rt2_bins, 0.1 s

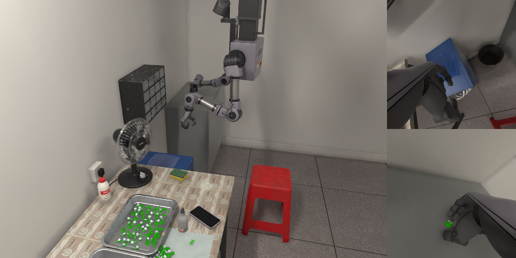R 612 -453 815, 0 0 -100, 73 -68 0, 32, tips 15 24 124, 23 71 125, 5 71 125, -11 40 66, -27 38 59. L 303 328 872, -46 -7 -88, -82 -34 46, 18, tips 16 -24 108, 23 -69 110, 5 -44 74, -11 -40 66, -27 -38 60. Base. Camera -450 2049 1797, 35 -82 -45, -92 -38 -2

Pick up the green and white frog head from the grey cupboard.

0 128 128 128 128 128 128 185 128 130 128 128 125 128 128 125 128 128 128 128 128 128 128 128 128 128 128 128 128 208 128 128 128 128 128 128 128 128 128 128 128 128 128 128 128 128 128 128
